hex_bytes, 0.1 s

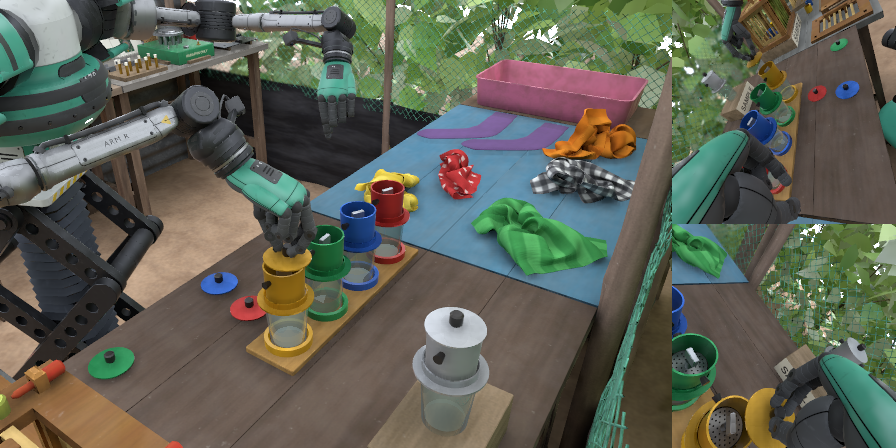R -78 429 678, 0 100 0, 98 0 -18, 7, tips 15 37 124, 24 59 125, 6 59 125, -10 42 56, -22 42 51. L -20 429 1125, 0 100 0, 7 0 100, 5, tips 15 -32 124, 15 -61 125, 6 -44 74, -10 -40 66, -21 -39 60. Base. Camera 649, -1 51 86, 100 1 0

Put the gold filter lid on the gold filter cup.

8737D683B8027F07A7FFF800800800800800800800800800800800800800800800800800800800800800F24800800800800800800800800800800800800800800800800800800
